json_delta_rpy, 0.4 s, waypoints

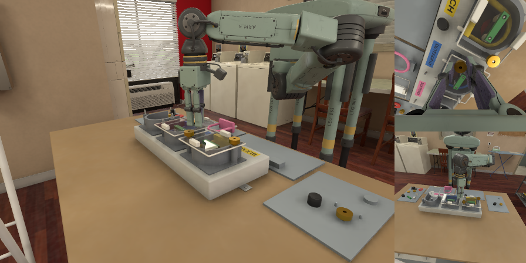R 702 10 124, 0 0 -100, 91 42 0, 24. Base. Camera 1073 501 309, -56 -75 -34, -79 61 -3

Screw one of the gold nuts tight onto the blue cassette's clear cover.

{"arm": {"position": {"x": -0.1, "y": -0.1, "z": -1.5}, "rotation": {"roll": -0.5, "pitch": 0.2, "yaw": -3.2}, "grip": 0.12}, "base": {"forward": -0.4, "left": 0.3, "turn_left": 0.0}}
